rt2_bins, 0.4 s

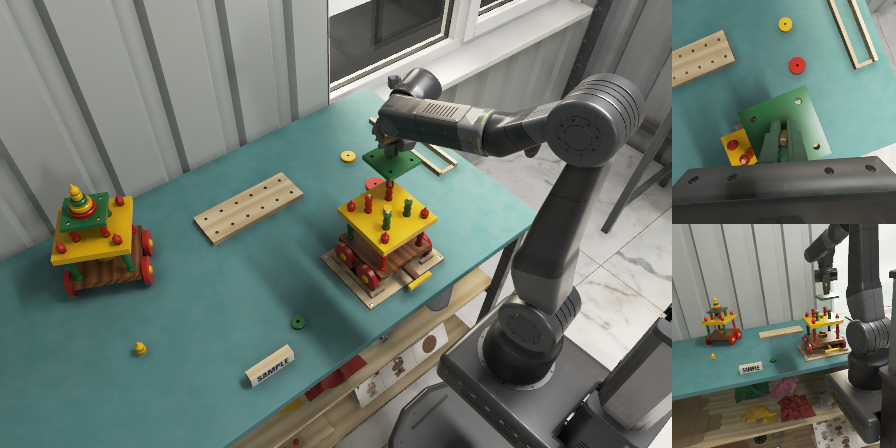R 518 -48 295, 32 -12 -94, -35 -94 0, 7. Base. Camera -104 663 1131, 49 -43 -76, -66 -75 0

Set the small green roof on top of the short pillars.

0 88 171 127 128 128 128 255 128 128 128
